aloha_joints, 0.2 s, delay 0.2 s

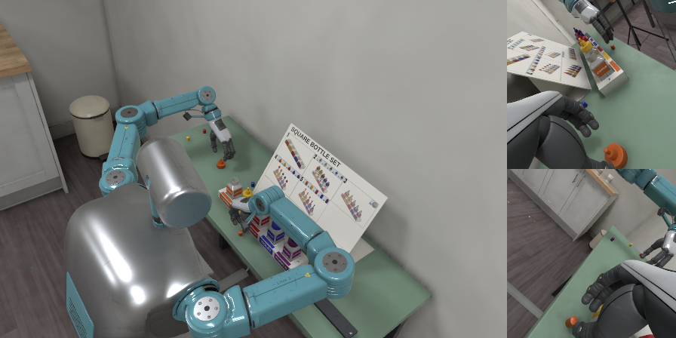R joints 110 21 -93 111 96 -50 0, 406 63 53, 0 0 -100, 0 100 0, 25, tips 15 27 124, 24 67 125, 6 66 125. L joints 109 65 -92 72 127 -83 -73, 538 385 65, 0 -1 -100, -17 99 -1, 48, tips 15 -15 125, 24 -78 125, 6 -78 125. Torso joints 198. Base. Camera -148 -657 1092, 47 58 -66, 81 -59 6
[1.902, 1.127, -1.600, 1.259, 2.219, -1.449, -1.281, 0.49, 0.015, -0.015, 0.125, 0.024, -0.078, 0.125, 0.006, -0.078, 0.125, 1.925, 0.360, -1.624, 1.938, 1.670, -0.873, 0.004, 0.26, 0.015, 0.027, 0.124, 0.024, 0.067, 0.125, 0.006, 0.066, 0.125, 0.198, 0.000, 0.000, 0.000]

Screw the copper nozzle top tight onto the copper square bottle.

[1.875, 1.132, -1.600, 1.271, 2.209, -1.419, -1.295, 0.50, 0.015, -0.016, 0.125, 0.024, -0.079, 0.126, 0.006, -0.077, 0.125, 1.924, 0.361, -1.624, 1.938, 1.670, -0.873, 0.003, 0.26, 0.015, 0.027, 0.125, 0.024, 0.067, 0.125, 0.006, 0.067, 0.125, 0.198, 0.000, 0.000, 0.000]
